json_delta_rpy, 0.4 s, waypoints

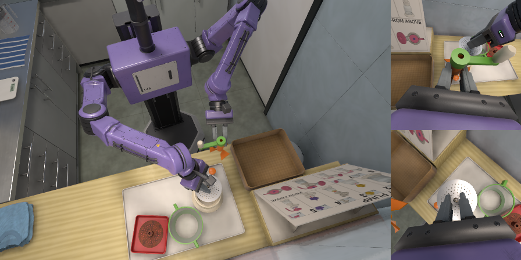R 665 31 185, 32 34 -88, 73 -69 0, 20. L 544 129 230, 76 -24 -60, -31 -95 0, 23. Base. Camera 823 -46 950, -45 13 -88, 35 94 -4

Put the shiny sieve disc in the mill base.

{"right": {"position": {"x": -0.3, "y": 0.4, "z": -76.9}, "grip": 0.00}, "left": {"position": {"x": 0.0, "y": -0.1, "z": 0.2}, "rotation": {"roll": -0.2, "pitch": 0.1, "yaw": -0.1}, "grip": 0.00}, "base": {"forward": 0.1, "left": 0.0, "turn_left": 0.0}}
